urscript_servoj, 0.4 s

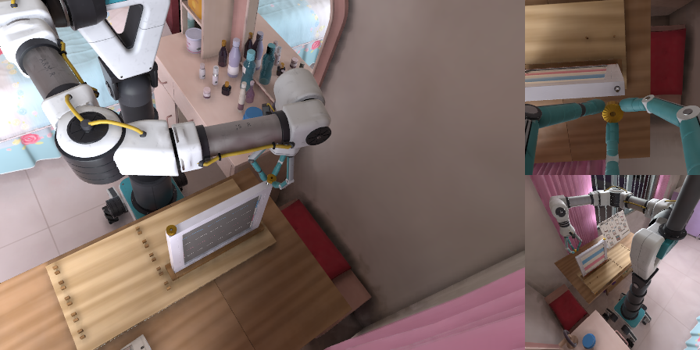R joints 88 3 -86 77 -93 94 -163, 480 158 355, 0 0 -100, 56 83 0, 19, tips 0 -16 199, 14 8 200, -14 8 199. Torso joints 484. Base. Camera 804 -234 1109, -38 41 -83, 56 82 15
servoj([1.5446, 0.0546, -1.4949, 1.3395, -1.6206, 1.6330, -2.8367])
rq_move(227)
set_thumb([0.000, -0.016, 0.199])
set_index([0.014, 0.008, 0.200])
set_middle([-0.014, 0.008, 0.199])
set_torso([0.484])
set_base([0.000, 0.000, 0.0000])

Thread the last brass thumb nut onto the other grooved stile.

servoj([1.4939, 0.0417, -1.5039, 1.3666, -1.6656, 1.6140, -2.8046])
rq_move(248)
set_thumb([0.000, -0.011, 0.197])
set_index([0.003, 0.002, 0.196])
set_middle([-0.004, 0.004, 0.196])
set_torso([0.487])
